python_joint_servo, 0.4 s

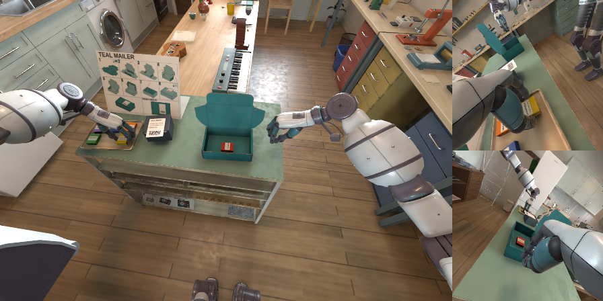R joints 45 41 -35 100 92 -68 -54, 622 -123 929, 3 26 -97, 11 96 26, 0, tips 21 50 153, 30 64 155, 6 63 154. L joints 58 66 -60 66 118 -73 -99, 605 578 835, 0 0 -100, -12 99 0, 41, tips 22 -28 153, 30 -90 155, 6 -90 154. Torso joints 537. Base. Head 8 55. Camera 141 11 1503, 57 8 -82, 14 -99 0
right.servo_j([0.780, 0.723, -0.610, 1.751, 1.598, -1.194, -0.937])
right.gripper.move(0.000)
right.move_thumb(0.021, 0.050, 0.153)
right.move_index(0.030, 0.064, 0.155)
right.move_middle(0.006, 0.063, 0.154)
left.servo_j([1.021, 1.157, -1.054, 1.156, 2.063, -1.275, -1.722])
left.gripper.move(0.041)
left.move_thumb(0.022, -0.028, 0.153)
left.move_index(0.030, -0.090, 0.155)
left.move_middle(0.006, -0.090, 0.154)
torso.move(0.537)
base.move(0.000, 0.000, 0.000)
head.move(0.141, 0.961)

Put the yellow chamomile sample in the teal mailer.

right.servo_j([0.777, 0.721, -0.612, 1.746, 1.598, -1.193, -0.941])
right.move_thumb(0.021, 0.053, 0.152)
right.move_index(0.030, 0.063, 0.154)
left.servo_j([1.088, 1.254, -1.051, 1.334, 2.064, -1.265, -1.534])
left.gripper.move(0.026)
left.move_thumb(0.022, -0.040, 0.151)
left.move_index(0.029, -0.080, 0.152)
left.move_middle(0.006, -0.084, 0.153)
torso.move(0.538)
head.move(0.140, 0.959)
